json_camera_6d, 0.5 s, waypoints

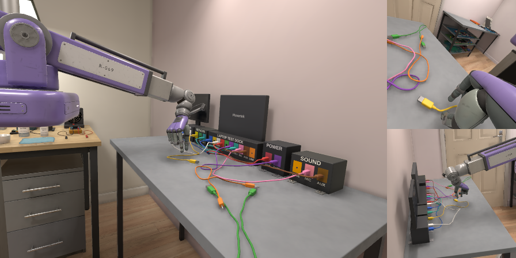R -38 77 822, 17 98 8, -46 15 -88, 6, tips 15 29 122, 16 66 123, 6 36 87, -9 31 78, -19 32 70. Base. Camera 248, 5 -99 -14
{"arm": {"position": [-0.038, 0.077, 0.822], "rotation": [0.874, -0.112, -0.473, -0.456, 0.149, -0.878], "gripper": 0.006, "thumb": [0.015, 0.029, 0.122], "index": [0.016, 0.066, 0.123], "middle": [0.006, 0.036, 0.087], "ring": [-0.009, 0.031, 0.078], "little": [-0.019, 0.032, 0.070]}, "base": [0.000, 0.000, 0.000]}

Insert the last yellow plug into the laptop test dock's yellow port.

{"arm": {"position": [-0.010, 0.121, 0.812], "rotation": [0.879, -0.104, -0.465, -0.448, 0.152, -0.881], "gripper": 0.007, "thumb": [0.015, 0.029, 0.122], "index": [0.016, 0.066, 0.123], "middle": [0.006, 0.036, 0.087], "ring": [-0.009, 0.031, 0.078], "little": [-0.018, 0.033, 0.070]}, "base": [0.000, 0.000, 0.000]}
